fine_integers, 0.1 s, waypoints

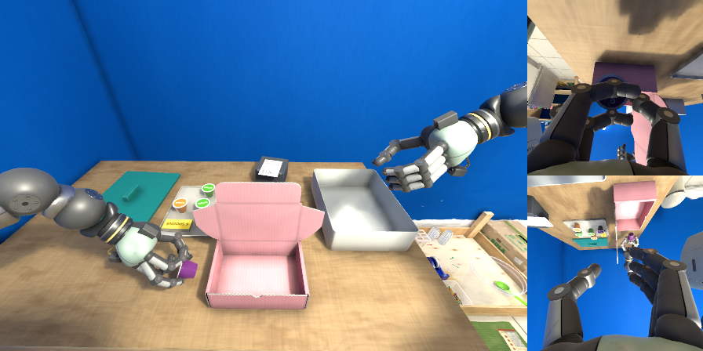R 548 -181 307, -13 81 -57, -99 -17 -2, 42, tips 0 -31 145, 23 29 147, 0 29 147, -23 29 147. L 383 248 98, 8 -65 -76, 99 13 0, 40, tips 0 25 144, 23 18 116, 0 -33 147, -23 19 116. Base. Camera 139 15 556, 80 13 -58, 17 -99 0
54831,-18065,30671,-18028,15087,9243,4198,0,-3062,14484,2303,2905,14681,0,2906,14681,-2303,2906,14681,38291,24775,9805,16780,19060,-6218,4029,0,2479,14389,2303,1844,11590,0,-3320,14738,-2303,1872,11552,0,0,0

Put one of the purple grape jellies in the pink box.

54892,-18121,30625,-17947,15186,9260,4223,0,-3093,14473,2303,2919,14637,0,2919,14637,-2303,2920,14636,39015,22498,11314,18487,21240,-3801,2550,0,2140,14287,2303,1860,11567,0,-2938,14715,-2303,1860,11567,-56,-2,4
